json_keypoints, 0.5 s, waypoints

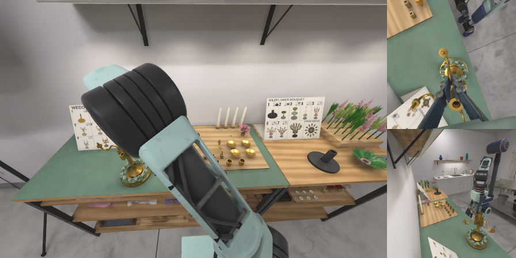R 422 403 230, 1 -1 -100, -99 12 -1, 7. Base. Camera 4 131 677, 77 -3 -64, -4 -100 0
{"arm": {"points": [420.8, 403.6, 349.8, 435.7, 400.8, 230.0, 408.7, 404.2, 229.6]}, "base": [0.0, 0.0, 0.000]}

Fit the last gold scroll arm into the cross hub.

{"arm": {"points": [421.5, 402.8, 349.8, 444.9, 399.7, 229.9, 399.5, 405.4, 229.7]}, "base": [-0.7, 0.0, 0.000]}
